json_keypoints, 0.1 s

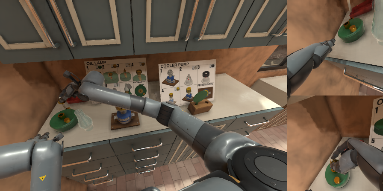R 601 260 187, -24 81 -54, 97 20 -13, 0, tips 17 35 123, 24 57 124, 6 45 63, -14 42 57. L 396 323 64, 3 4 -100, -76 -64 -5, 29, tips 58 -103 74, 34 -145 95, 6 -153 101, -22 -144 97. Base. Head -17 41. Camera 131 -25 530, 72 -22 -66, -30 -96 0
{"right": {"points": [629.9, 163.3, 251.6, 591.4, 258.4, 188.5, 610.9, 262.4, 185.9], "thumb": [16.7, 34.5, 123.1], "index": [24.4, 57.3, 124.1], "middle": [5.6, 44.9, 63.2], "ring": [-13.5, 42.3, 56.7]}, "left": {"points": [392.9, 317.5, 183.4, 377.6, 306.7, 62.3, 415.0, 338.4, 64.7], "thumb": [57.8, -103.2, 74.3], "index": [33.6, -144.6, 94.5], "middle": [5.6, -152.8, 101.3], "ring": [-21.9, -144.3, 97.3]}, "base": [0.0, 0.0, 0.000], "head": [-0.300, 0.722]}

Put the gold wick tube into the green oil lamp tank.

{"right": {"points": [641.3, 202.7, 249.2, 596.9, 289.3, 178.4, 616.0, 293.6, 174.5], "thumb": [19.5, 43.9, 120.4], "index": [23.4, 47.5, 119.5], "middle": [5.6, 44.9, 63.1], "ring": [-13.4, 42.4, 56.8]}, "left": {"points": [392.6, 317.9, 183.4, 377.5, 307.1, 62.4, 414.6, 338.4, 64.7], "thumb": [58.0, -103.6, 74.5], "index": [33.4, -144.1, 95.5], "middle": [5.6, -152.9, 101.2], "ring": [-22.0, -144.7, 96.7]}}
